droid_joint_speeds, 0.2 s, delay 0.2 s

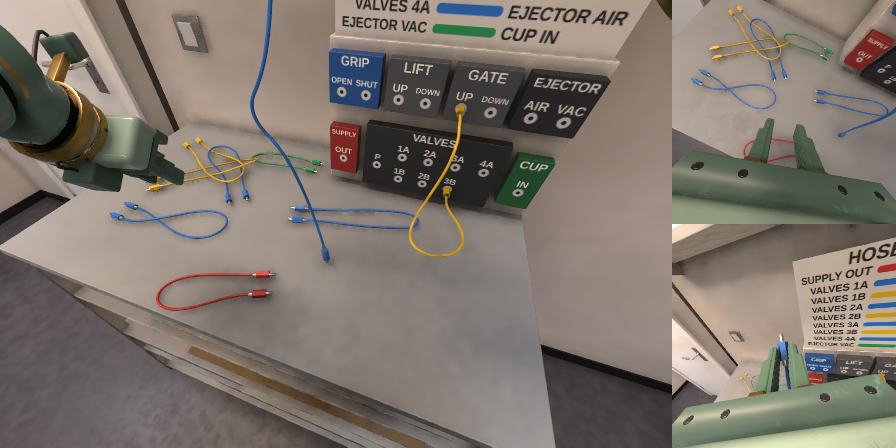R joints 133 -4 -67 68 81 -115 100, 598 55 1380, 95 0 -30, 0 -100 -1, 14. L joints 124 63 -94 131 104 -94 92, 501 240 1055, 58 -6 -81, -10 -100 0, 28. Torso joints 250. Base. Head 0 46. Camera 185 0 1285, 69 0 -72, 0 -100 0

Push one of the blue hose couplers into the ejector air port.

[-0.04, 0.03, -0.02, 0.09, 0.00, -0.02, 0.07, 1.00, 0.00, 0.00, 0.00, 0.00, 0.00, 0.00, 0.00, 0.74, 0.000, 0.000, 0.000, 0.00, 0.00, 0.00]
